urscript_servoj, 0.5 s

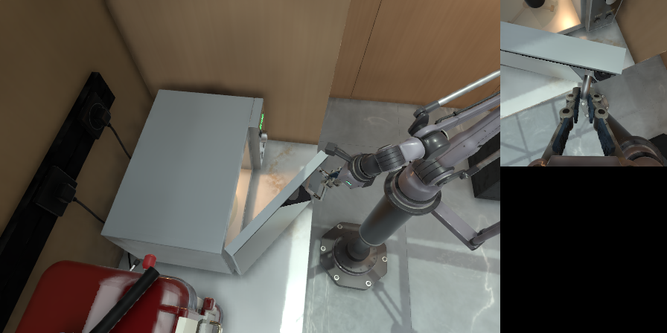R joints 13 -32 102 -22 76 58, 246 -144 210, 16 -41 -90, -93 -37 1, 12. Camera 618 83 1025, -23 -43 -87, -82 58 -6
servoj([0.2201, -0.5671, 1.7837, -0.3870, 1.3236, 1.0145])
rq_move(227)

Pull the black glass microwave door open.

servoj([-0.1920, -0.4308, 1.8578, -0.4393, 1.5939, 1.6302])
rq_move(254)
